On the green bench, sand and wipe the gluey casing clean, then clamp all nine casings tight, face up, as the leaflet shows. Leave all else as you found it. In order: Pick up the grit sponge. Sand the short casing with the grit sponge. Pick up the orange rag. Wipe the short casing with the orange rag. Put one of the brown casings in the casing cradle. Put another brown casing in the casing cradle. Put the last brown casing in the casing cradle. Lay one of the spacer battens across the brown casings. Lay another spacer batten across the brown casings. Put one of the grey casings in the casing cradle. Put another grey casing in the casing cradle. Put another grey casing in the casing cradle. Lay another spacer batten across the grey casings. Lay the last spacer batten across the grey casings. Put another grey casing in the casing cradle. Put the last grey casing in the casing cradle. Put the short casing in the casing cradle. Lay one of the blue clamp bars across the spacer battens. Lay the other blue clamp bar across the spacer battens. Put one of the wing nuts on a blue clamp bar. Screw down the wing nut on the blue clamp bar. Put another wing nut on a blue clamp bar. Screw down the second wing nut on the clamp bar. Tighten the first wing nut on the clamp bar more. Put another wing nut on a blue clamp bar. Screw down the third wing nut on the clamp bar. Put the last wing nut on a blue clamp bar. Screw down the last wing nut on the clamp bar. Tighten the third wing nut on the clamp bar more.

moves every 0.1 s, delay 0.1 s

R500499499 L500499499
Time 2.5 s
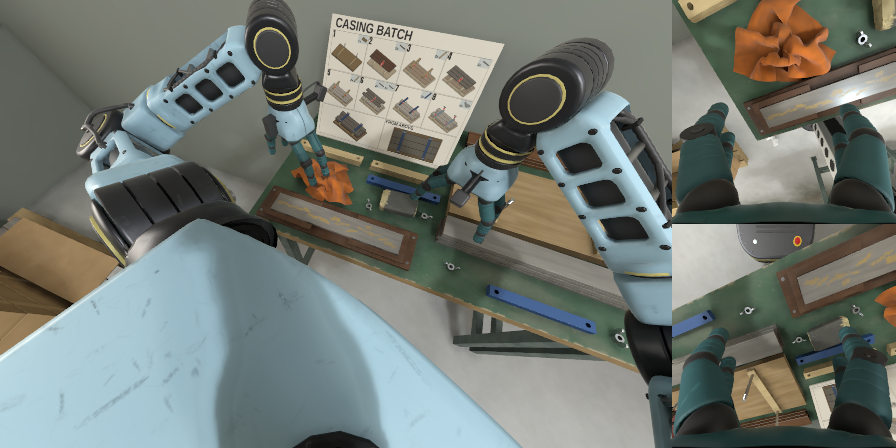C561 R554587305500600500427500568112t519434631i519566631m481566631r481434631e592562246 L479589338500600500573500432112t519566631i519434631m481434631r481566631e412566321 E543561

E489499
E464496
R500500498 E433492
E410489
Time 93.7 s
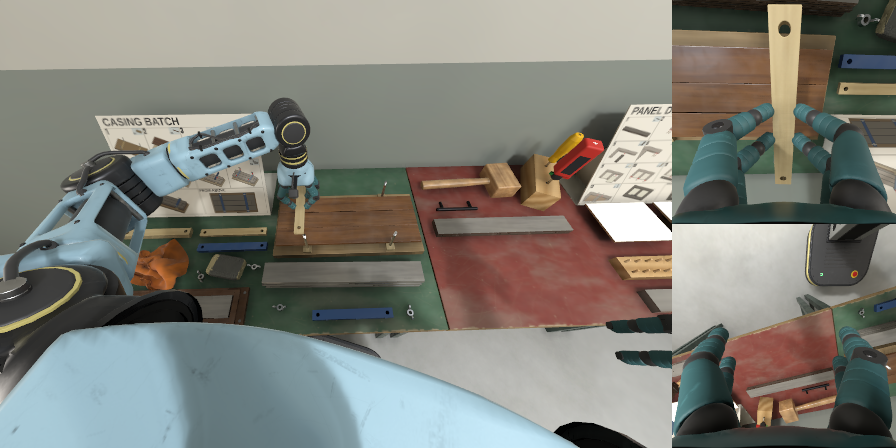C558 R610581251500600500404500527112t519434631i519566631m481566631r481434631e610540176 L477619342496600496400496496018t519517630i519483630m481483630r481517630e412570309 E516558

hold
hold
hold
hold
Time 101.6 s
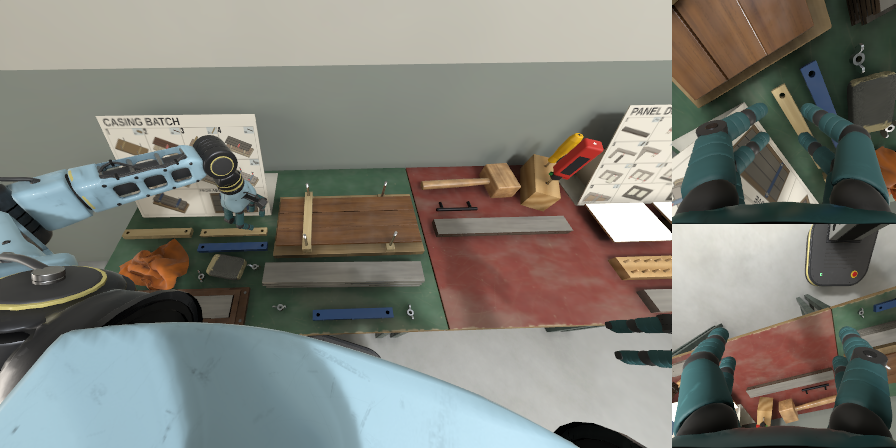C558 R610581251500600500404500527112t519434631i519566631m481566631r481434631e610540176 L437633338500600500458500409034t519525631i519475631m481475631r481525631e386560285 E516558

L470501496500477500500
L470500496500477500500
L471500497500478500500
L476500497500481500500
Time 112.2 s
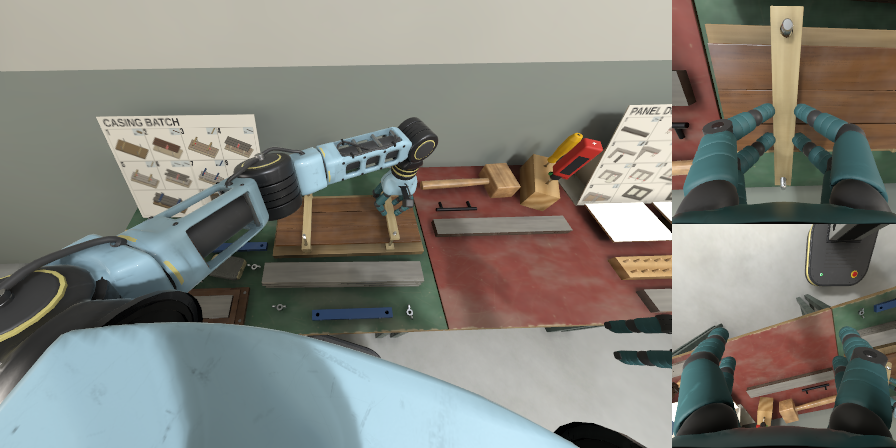C558 R610581251500600500404500527112t519434631i519566631m481566631r481434631e610540176 L538629344496600497400496496018t519518629i519483630m481483630r481517630e472570312 E516558

L498504498502500497500
L498508498502500497500
L498512498
L499517499
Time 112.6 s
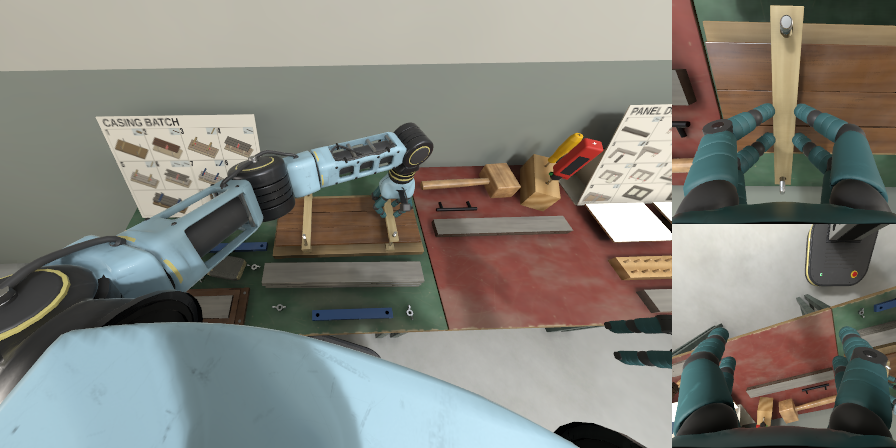C558 R610581251500600500404500527112t519434631i519566631m481566631r481434631e610540175 L538631344500600500400500495018t519518629i519483630m481483630r481517630e469572312 E516558

L499520499
L499519499
L499514499t500492498i500514494m500515494r500486495
L498508499t500497499i500505498m500505498r500495498
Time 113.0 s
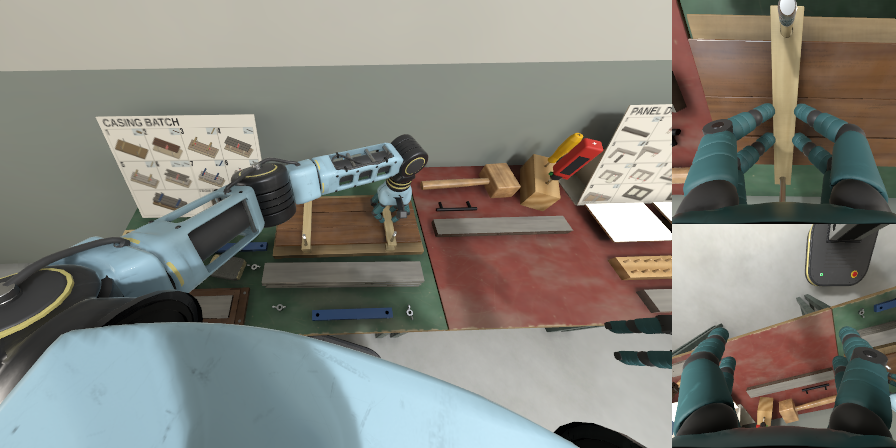C558 R610581251500600500404500527112t519434631i519566631m481566631r481434631e610540175 L538638344500600500400500495018t519518629i519483630m481483630r481517630e469575311 E516558

Lt500501500i500499500m500499500r500501500
Lt500503500i500497500m500497500r500503500
Lt500503500i500497500m500497500r500503500
hold
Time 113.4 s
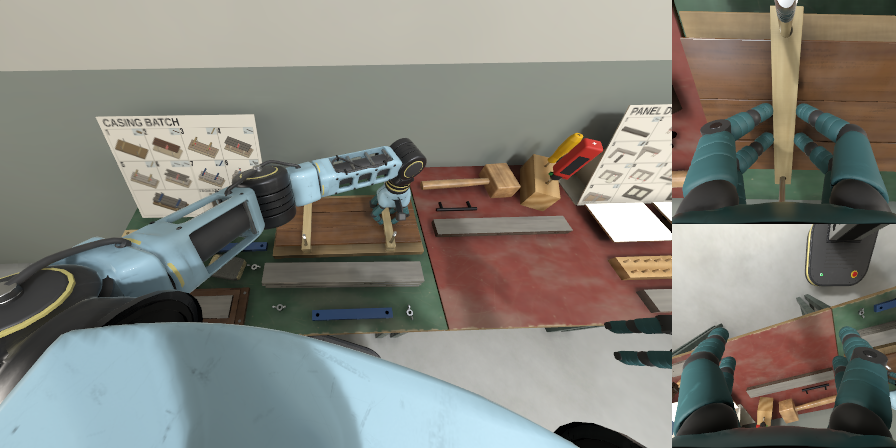C558 R610581251500600500404500527112t519434631i519566631m481566631r481434631e610540175 L538639344500600500400500496023t519520630i519481630m481480630r481520630e469575310 E516558

L499499500t500501500
hold
Lt500499500r500501500
Lt500501501i500497501m500498501r500502501
Lt500502501i500496501m500497501r500503501
Lt500503501m500497501r500503501
hold
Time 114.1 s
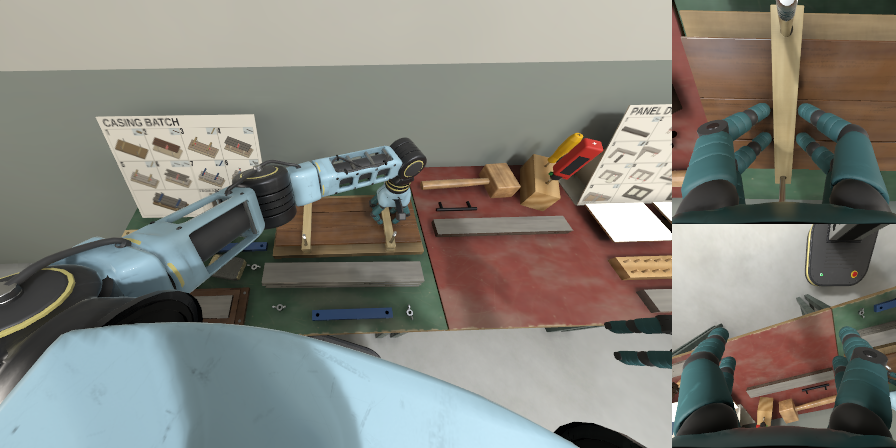C558 R610581251500600500404500527112t519434631i519566631m481566631r481434631e610540176 L538639344500600500400500495029t519522630i519477631m481477631r481523630e469575310 E516558

Lt500502500
L499498499t500502500r500502500
L499490499e499493504
L498480498500499500500t500506500i500494500m500494500r500507500
L494476493500494500500t500514500i500485500m500485500r500515500
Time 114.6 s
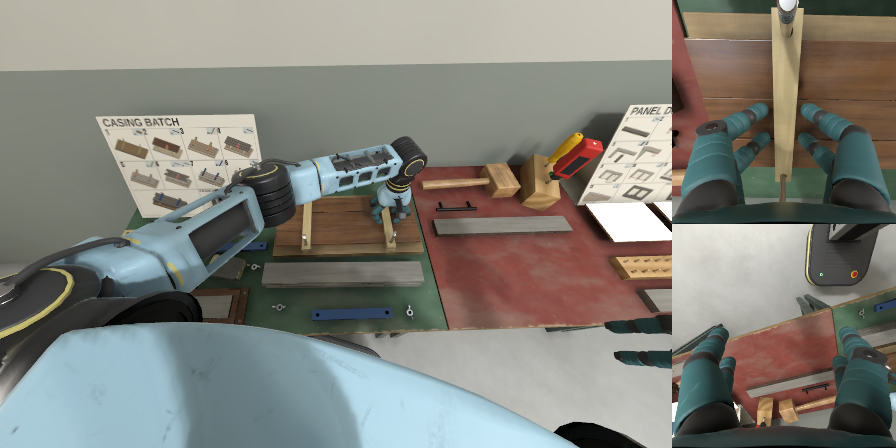C558 R610581251500600500404500527112t519434631i519566631m481566631r481434631e610540175 L538637344500600500400500495033t519525631i519476631m481476631r481525631e469575311 E516558

L489478488500488500500
L485484482500483500500t500509500m500489500
L483489479500480500500i500495500
L482493478500478500500
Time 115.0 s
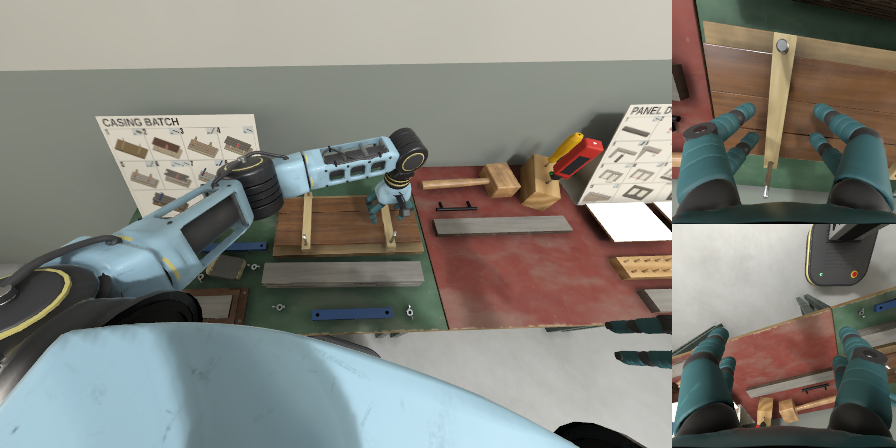C558 R610581251500600500404500527112t519434631i519566631m481566631r481434631e610540176 L535630340500600501402501481060t519539631i519462631m481462631r481538631e463573313 E516558

L482494477499477500500
L482494477499477500500
L481494477499477500500
L481493477499477501500
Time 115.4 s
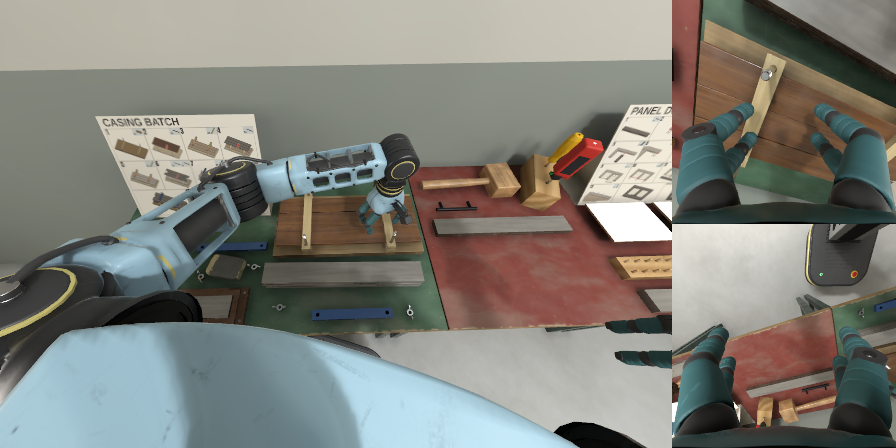C558 R610581251500600500404500527112t519434631i519566631m481566631r481434631e610540176 L529628332501600501410501456062t519539631i519461631m481461631r481539631e455577314 E516558

L481494477499476501500
L482494477499476500500
L482494477499477500500
L482494477499477500500e484506497
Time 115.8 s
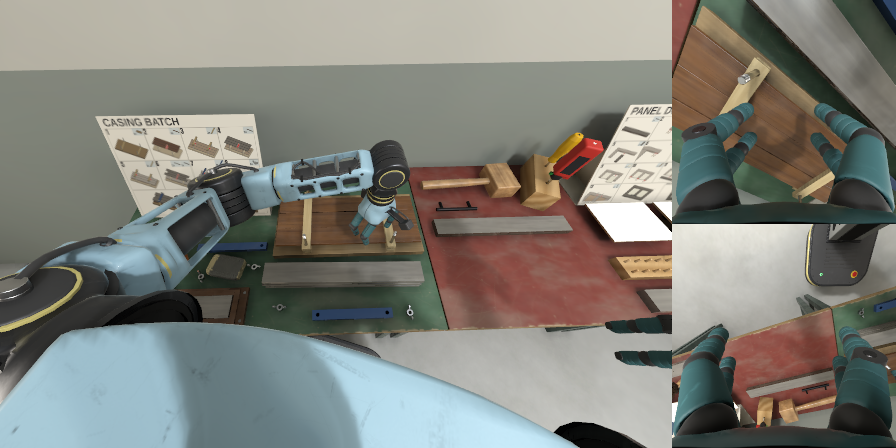C558 R610581251500600500404500527112t519434631i519566631m481566631r481434631e610540176 L523626325500600501426501432062t519539631i519461631m481461631r481539631e448580313 E516558

L481494477499477501500e484505497
L481495478500477500500e484501499
L481496477500477500500e483498500
L481497477499477500500e483498500
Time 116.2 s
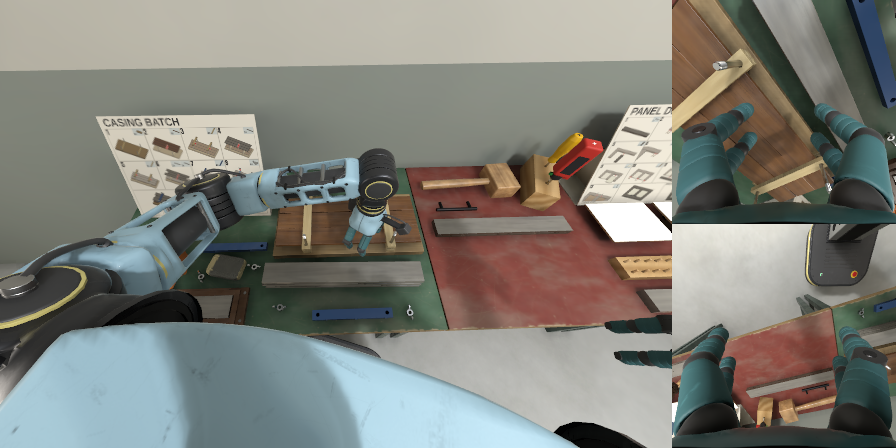C558 R610581251500600500404500527112t519434631i519566631m481566631r481434631e610540176 L517624317500600501447501415062t519539631i519461631m481461631r481539631e442582312 E516558

L481497477499477500500e484497500
L482499477499477500500e485497500
L482499477499477501500e485499499
L482500477499478501500e486502497
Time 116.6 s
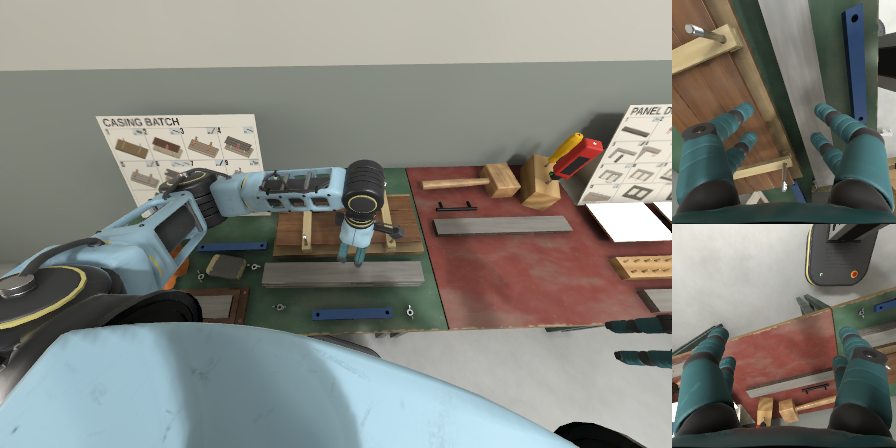C558 R610581251500600500404500527112t519434631i519566631m481566631r481434631e610540176 L511623309501600501473501404062t519539631i519461631m481461631r481539631e436581312 E516558

L482500478499479500500e486500497
L485500482500483500500e488497499
L488499486499487500500e491495501
L493499492499492500500e496496501
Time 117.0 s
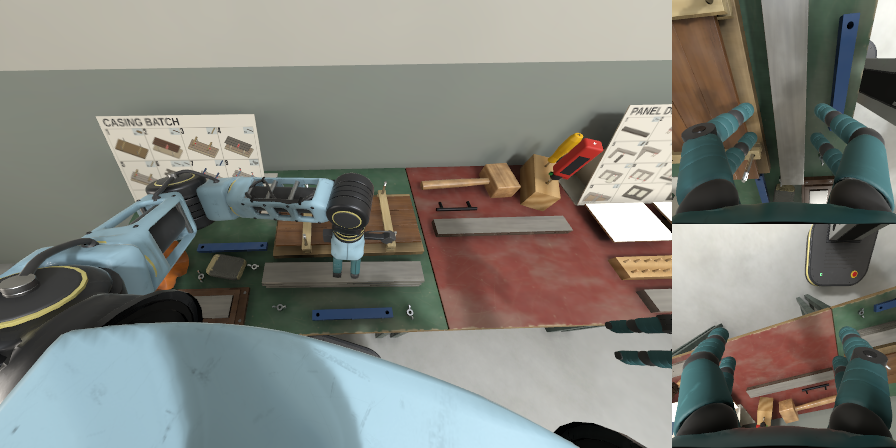C558 R610581251500600500404500527112t519434631i519566631m481566631r481434631e610540176 L506623302500600501496501400062t519539631i519461631m481461631r481539631e431581312 E516558

hold
hold
L499500499
hold
hold
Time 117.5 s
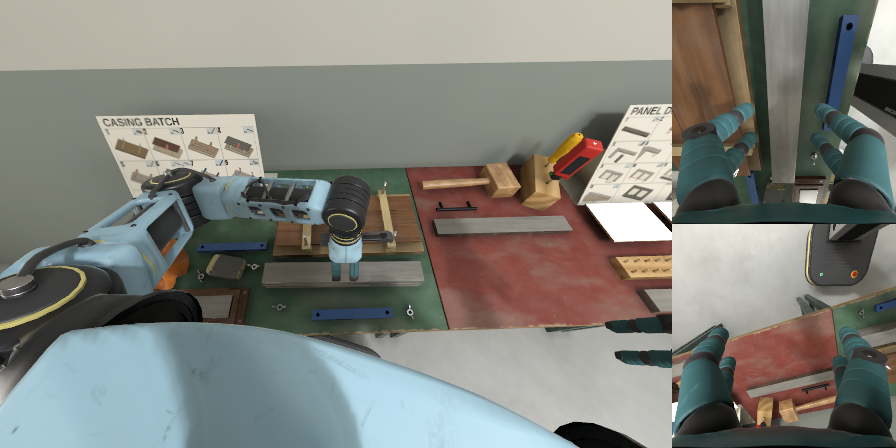C558 R610581251500600500404500527112t519434631i519566631m481566631r481434631e610540176 L505623301500600500502500400062t519539631i519461631m481461631r481539631e430580312 E516558

hold
L499511499
L499523499
L498534499
L498536499501501500500
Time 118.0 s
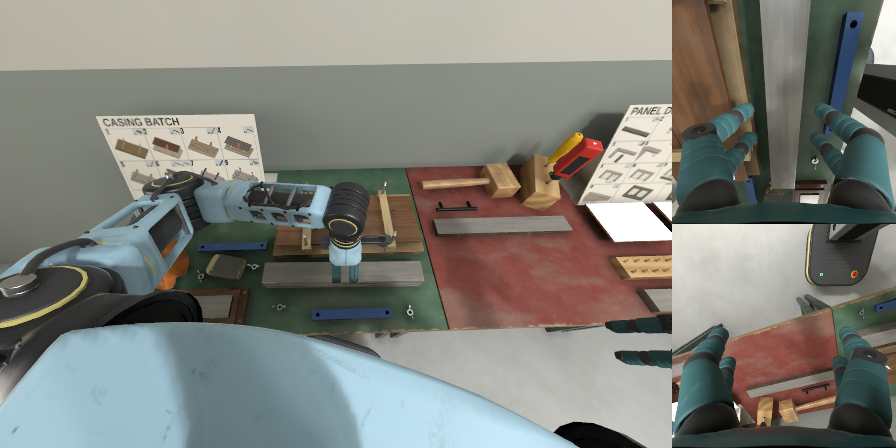C558 R610581251500600500404500527112t519434631i519566631m481566631r481434631e610540176 L505628301500600500502500400062t519539631i519461631m481461631r481539631e430581311 E516558

L498534499
L499527499
L499517499500500500500
hold
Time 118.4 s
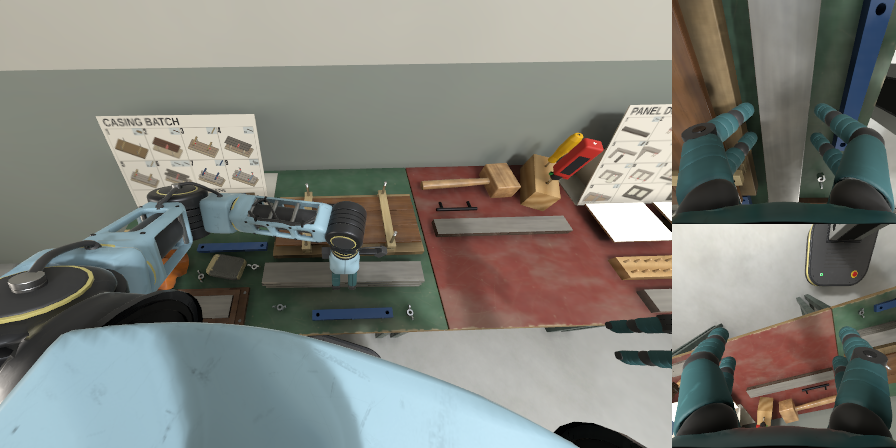C558 R610581251500600500404500527112t519434631i519566631m481566631r481434631e610540176 L505639301500600500501500400062t519539631i519461631m481461631r481539631e429585309 E516558

hold
Lt500495500i500506500m500506500r500495500
Li500510500m500510500
Lt500495500i500505500m500505500r500495500
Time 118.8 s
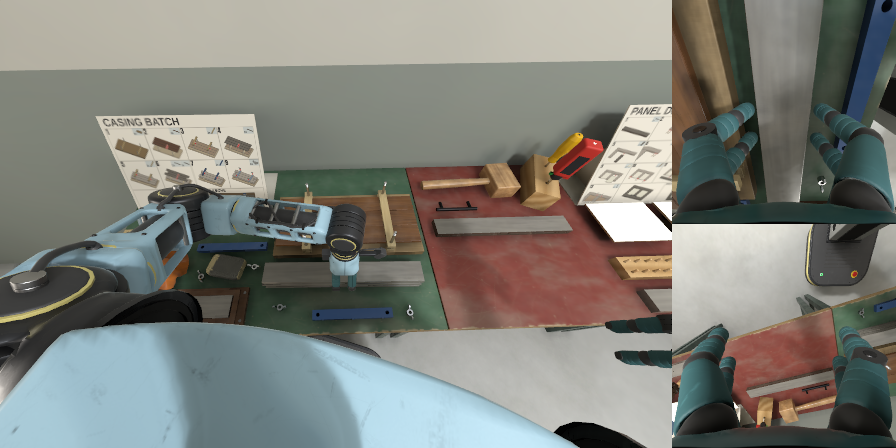C558 R610581251500600500404500527112t519434631i519566631m481566631r481434631e610540176 L505640301499600500501500400058t519537631i519463631m481463631r481538631e429586308 E516558

Lt500495500i500501500m500505500r500495500
Lt500499500i500502500m500502500r500499500
Lt500488498i500521496m500520496r500481497
Lt500477494i500538487m500537487r500465489
Lt500468489i500547478m500547478r500454480
Lm500545478
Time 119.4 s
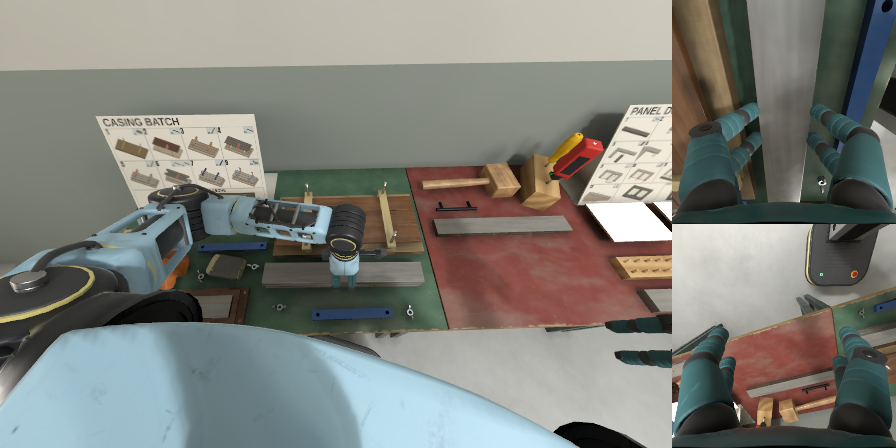C558 R610581251500600500404500527112t519434631i519566631m481566631r481434631e610540176 L505640301499600500501500400048t519533630i519468631m481469631r481533631e429585308 E516558

hold
Lt500470490m500545478
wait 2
L499490500
L499479501
L500464507
L501455515500499499500
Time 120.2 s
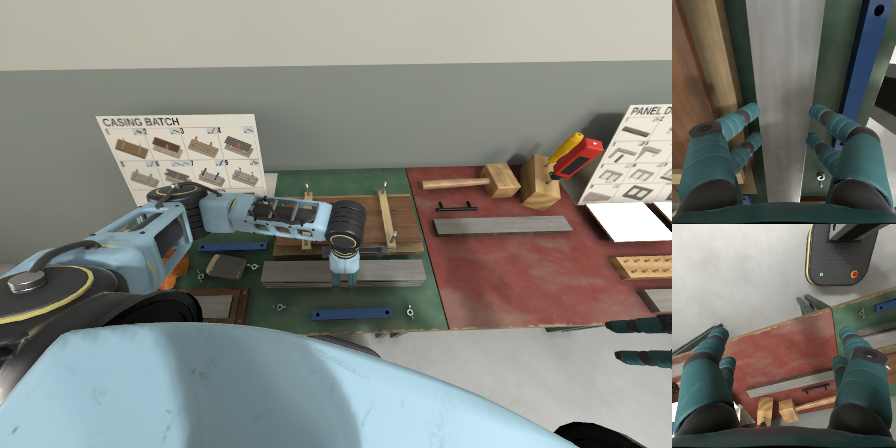C558 R610581251500600500404500527112t519434631i519566631m481566631r481434631e610540176 L505636301500600500501500400048t519533630i519468631m481469631r481533631e429585309 E516558

L502452527e504476514
L504456538500499500500e506476514
L505468548e508479512
L506480554500499500500e510484509
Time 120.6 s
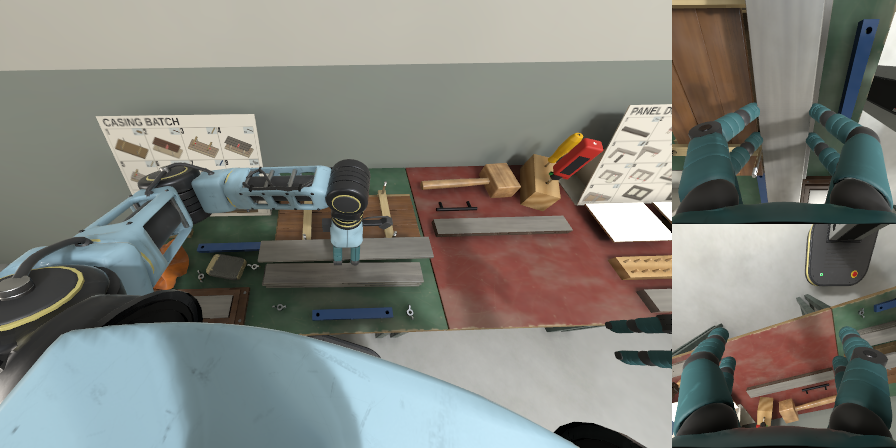C558 R610581251500600500404500527112t519434631i519566631m481566631r481434631e610540176 L506621311500600500502500400048t519533630i519468631m481469631r481533631e430578313 E516558

L506492555
L506501551501498500500
L504515535501499500500
L502527518
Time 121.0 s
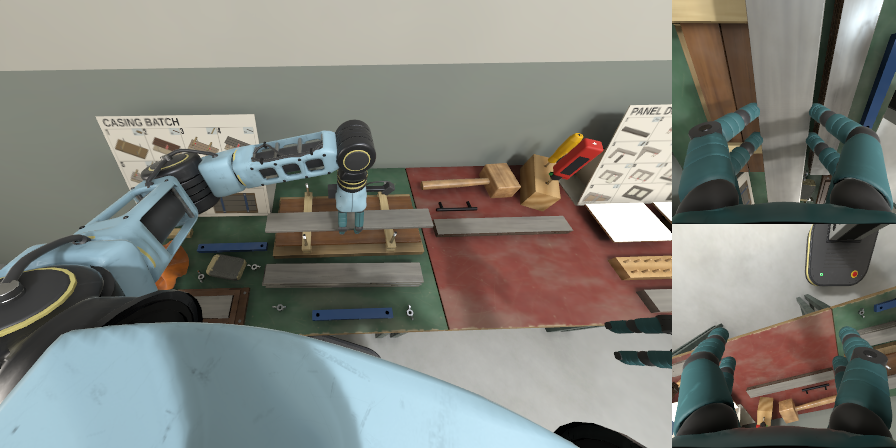C558 R610581251500600500404500527112t519434631i519566631m481566631r481434631e610540175 L508619329500600499503499400048t519533630i519468631m481469631r481533631e433574315 E516558

L500531504
L499528497
L499518496
hold
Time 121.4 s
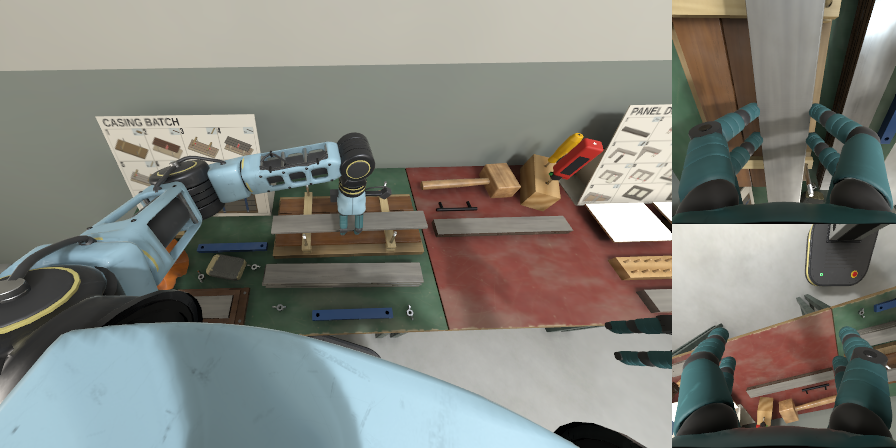C558 R610581251500600500404500527112t519434631i519566631m481566631r481434631e610540175 L509628332500600500504500400048t519533630i519468631m481469631r481533631e435577314 E516558

hold
hold
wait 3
L498507497
L499515494
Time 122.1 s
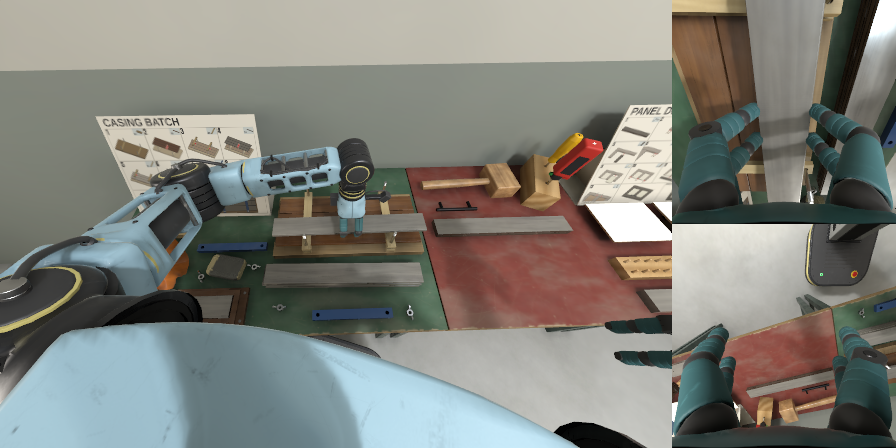C558 R610581251500600500404500527112t519434631i519566631m481566631r481434631e610540175 L509630331500600500503500400048t519533630i519468631m481469631r481533631e434578314 E516558

L499519493
L499518494t500477494i500536486m500536486r500465487
L498511496t500492499i500513498m500513498r500487498
L499505498t500501500i500499500m500499500r500501500
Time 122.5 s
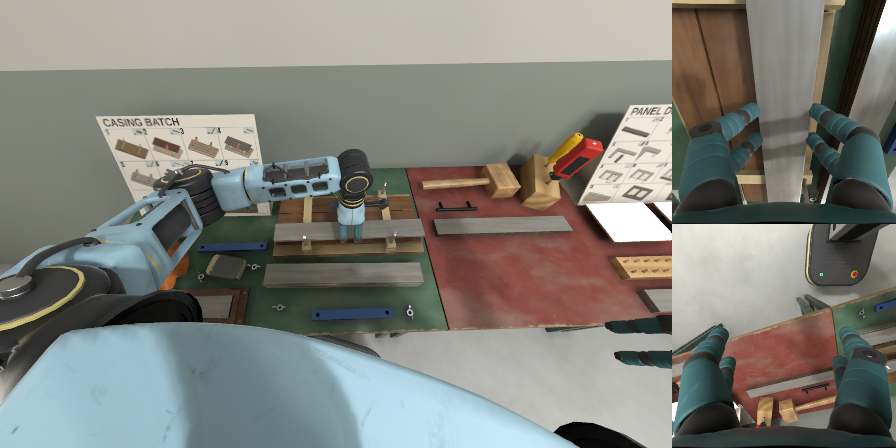C558 R610581251500600500404500527112t519434631i519566631m481566631r481434631e610540175 L509636330500600500503500400048t519533630i519468631m481468631r481533631e434580312 E516558

L499501499t500503500i500497500m500497500r500503500
Lt500504500i500496500m500496500r500504500
hold
hold
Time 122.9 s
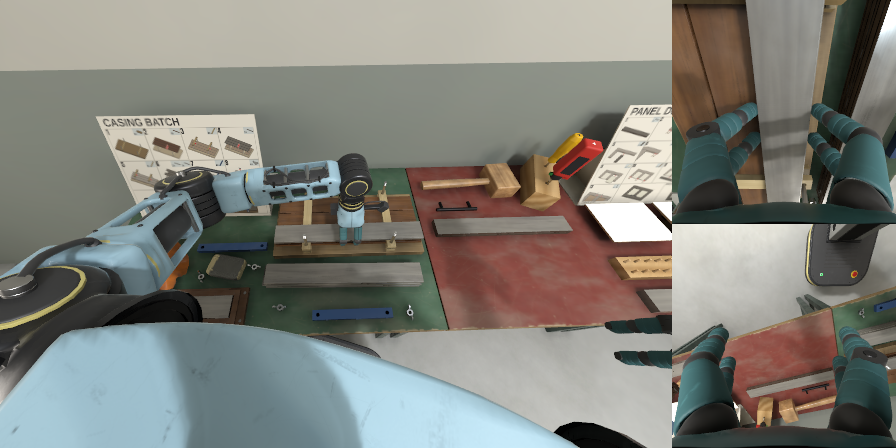C558 R610581251500600500404500527112t519434631i519566631m481566631r481434631e610540176 L509637329500600500503500400055t519536630i519465631m481465631r481536631e434581312 E516558

Li500498500m500498500
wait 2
L499491499m500499500
L499482498t500502501i500498500m500498500r500502500
L497476489
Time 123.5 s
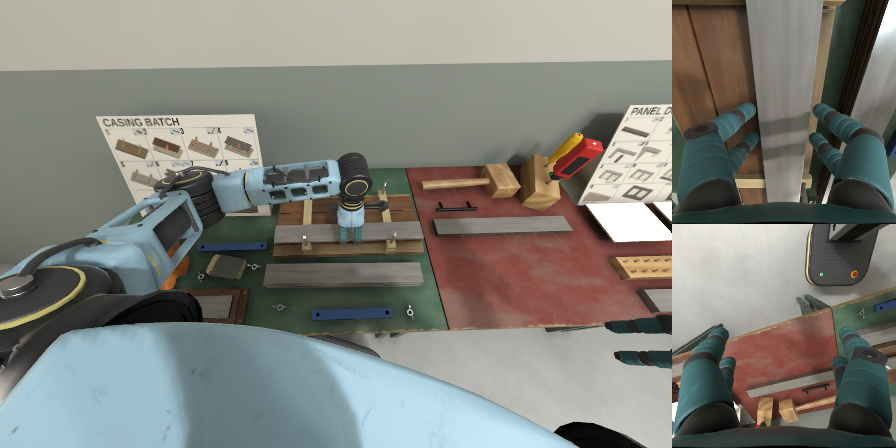C558 R610581251500600500404500527112t519434631i519566631m481566631r481434631e610540175 L509636329500600500504500400059t519538630i519463631m481463631r481538631e434580312 E516558

L496477478499501500500m500498500e494493503
L494482463e491497500
L492487453e491501498
L491491446499501500500e492505496
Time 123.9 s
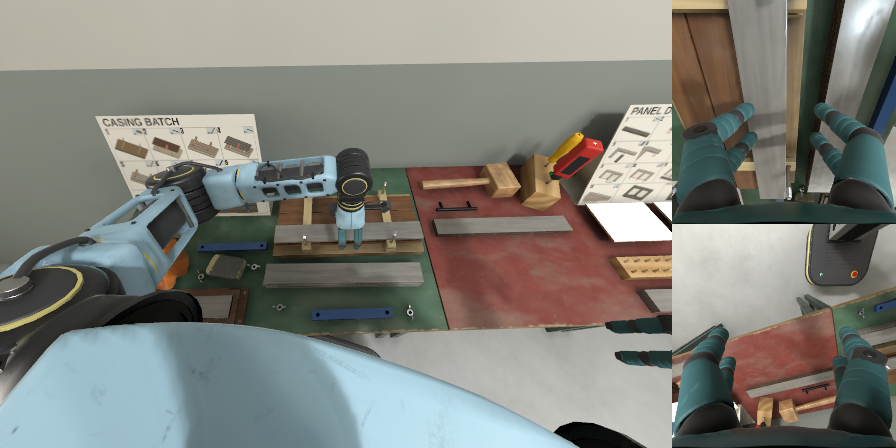C558 R610581251500600500404500527112t519434631i519566631m481566631r481434631e610540175 L508628321500600500503500400062t519540631i519461631m481461631r481539631e432578313 E516558

L491493447
L493494456499501500500
L494496467
L497497480
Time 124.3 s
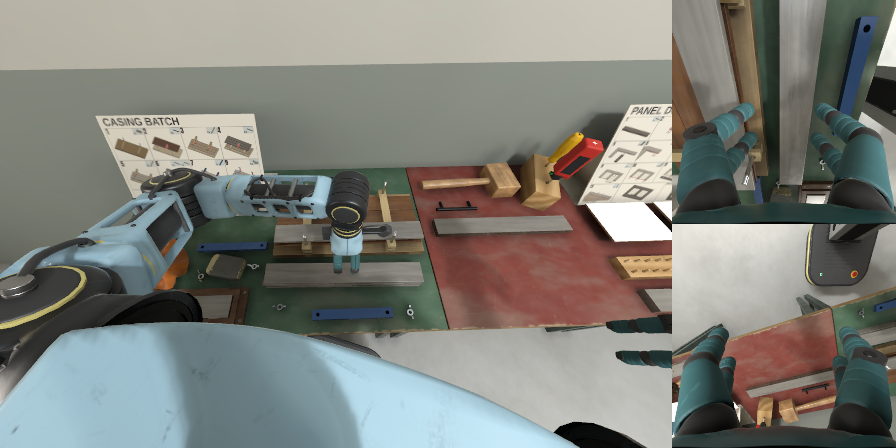C558 R610581251500600500404500527112t519434631i519566631m481566631r481434631e610540176 L505626305501600500502500400062t519540631i519461631m481461631r481539631e430580312 E516558

L498499490
hold
L498500499500501500500
hold
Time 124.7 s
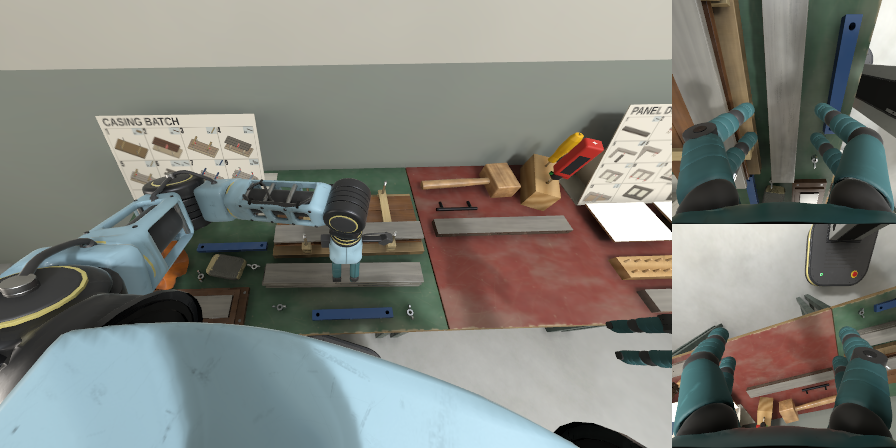C558 R610581251500600500404500527112t519434631i519566631m481566631r481434631e610540176 L505625301500600499502499400062t519540631i519461631m481461631r481539631e430581311 E516558

hold
hold
L499511500
L500523500500499501500
L499534500
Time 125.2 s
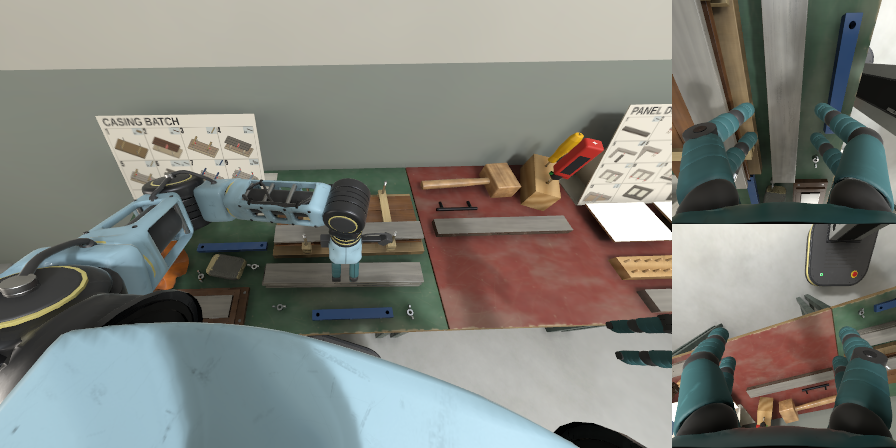C558 R610581251500600500404500527112t519434631i519566631m481566631r481434631e610540176 L505626301500600500501500400062t519540631i519461631m481461631r481539631e429581311 E516558

L499537500
L499534500
L499527499
L499516499
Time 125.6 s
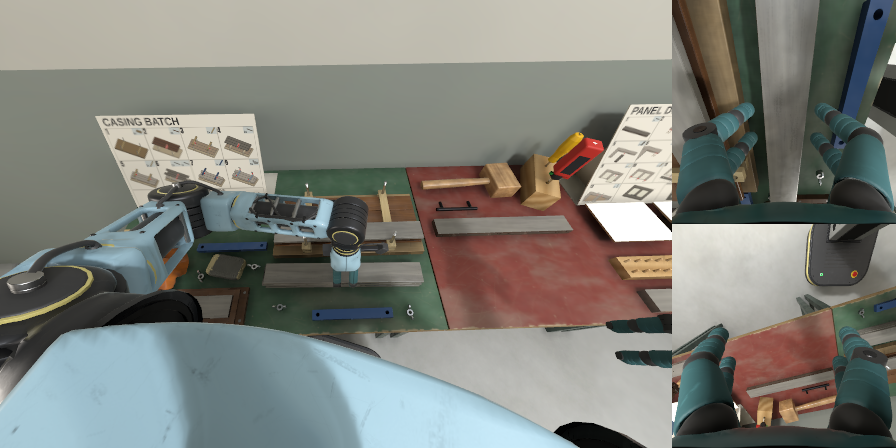C558 R610581251500600500404500527112t519434631i519566631m481566631r481434631e610540176 L505638301499600499502499400062t519540631i519461631m481461631r481539631e429585309 E516558

hold
L498502500
Lt500494500i500506500m500506500r500495500
Lt500490500i500510500m500510500
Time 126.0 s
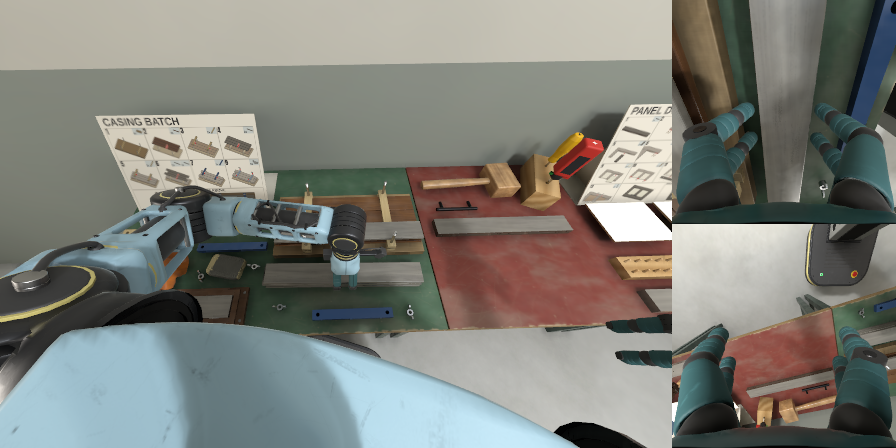C558 R610581251500600500404500527112t519434631i519566631m481566631r481434631e610540176 L505642301499600499502499400062t519540631i519461631m481461631r481539631e429586308 E516558

Lt500494500i500505500m500505500r500495500
Lt500502500i500505500m500505500r500495500
Li500500499m500499499r500495500
Lt500493498i500509498m500509498r500492499
Lt500480495i500527492m500527492r500473493
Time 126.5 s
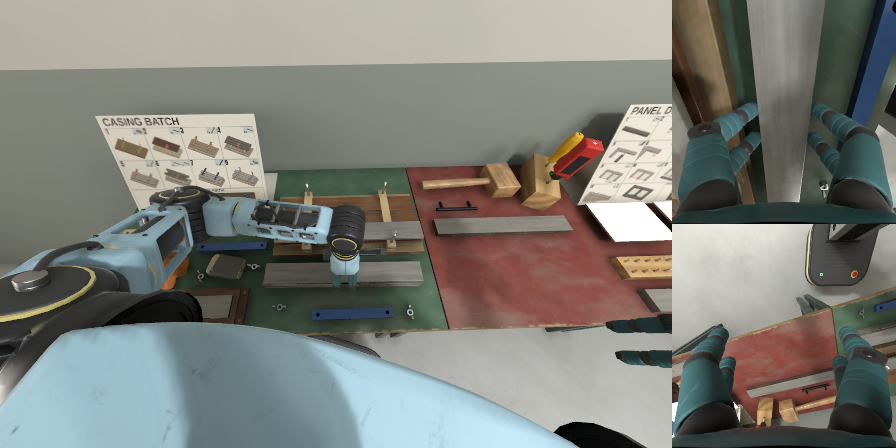C558 R610581251500600500404500527112t519434631i519566631m481566631r481434631e610540176 L505642301499600500502500400054t519536632i519466632m481466631r481535631e429586308 E516558

Lt500469490i500542482m500542483r500458483
Lt500468489i500547478m500546479r500454479
hold
hold
L499488499
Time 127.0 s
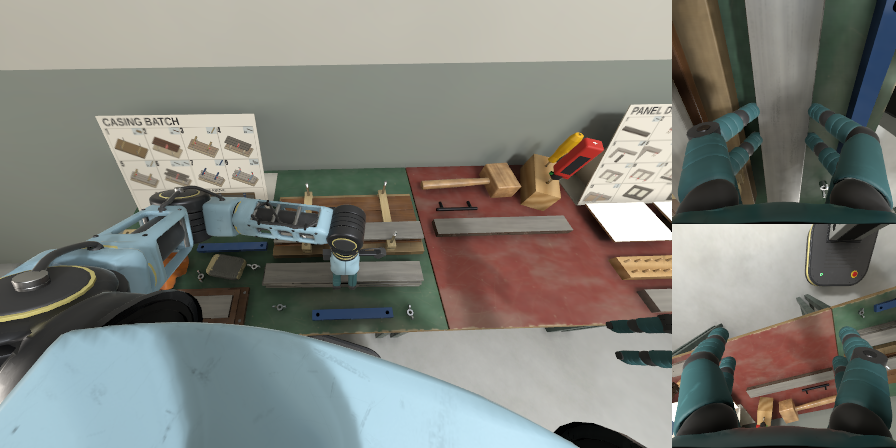C558 R610581251500600500404500527112t519434631i519566631m481566631r481434631e610540176 L505643301499600500502500400048t519532630i519468631m481468631r481532631e429586308 E516558

L499476500501500499500
L500459506e501483510
L500448513
L501445525
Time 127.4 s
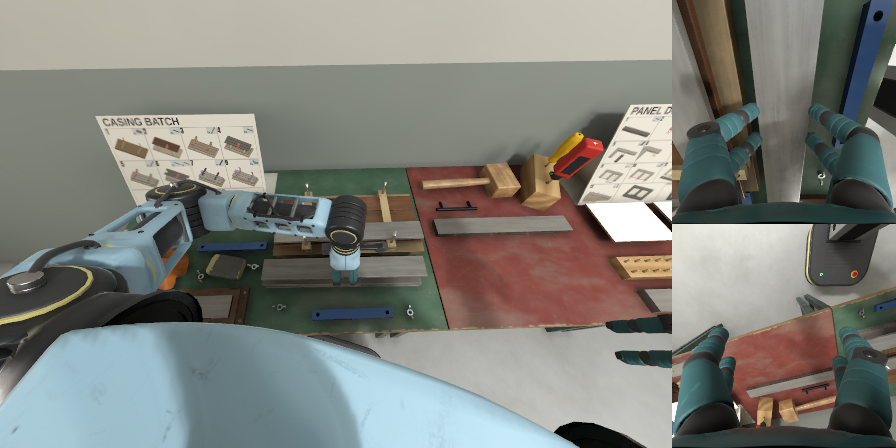C558 R610581251500600500404500527112t519434631i519566631m481566631r481434631e610540176 L505634303500600500502500400048t519532630i519468631m481468631r481532631e429584309 E516558

L502450537
L503465550500499500500
L504480559
L504492565
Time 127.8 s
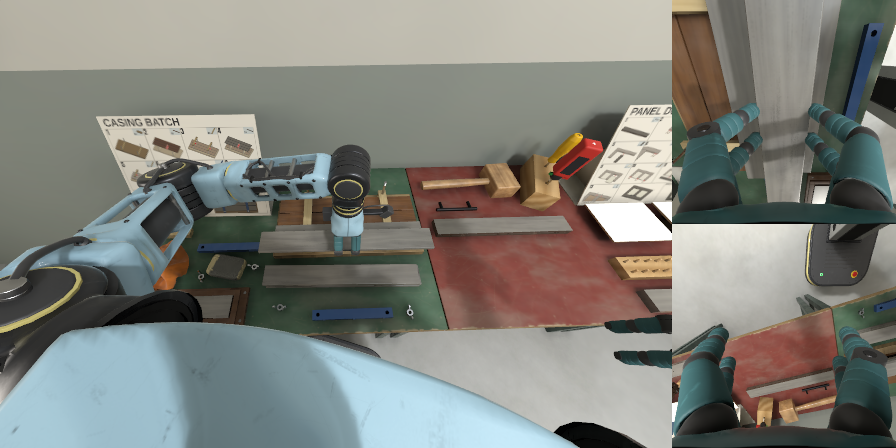C558 R610581251500600500404500527112t519434631i519566631m481566631r481434631e610540176 L506619316500600500502500400048t519532630i519468631m481468631r481532631e430577313 E516558

L503497566
L503499565501499500500
L503502560
L502513546
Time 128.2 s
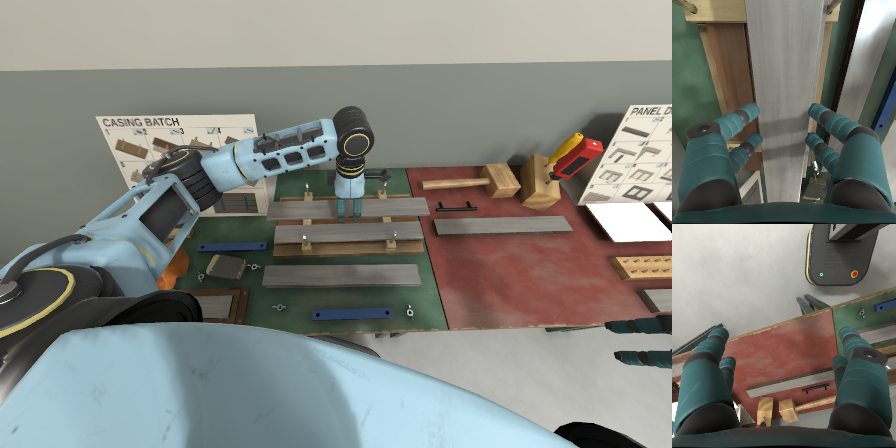C558 R610581251500600500404500527112t519434631i519566631m481566631r481434631e610540175 L508618339500600499503499400048t519532630i519468631m481468631r481532631e434573316 E516558

L501525531e511501501
L499531515
L499529506
L499520500
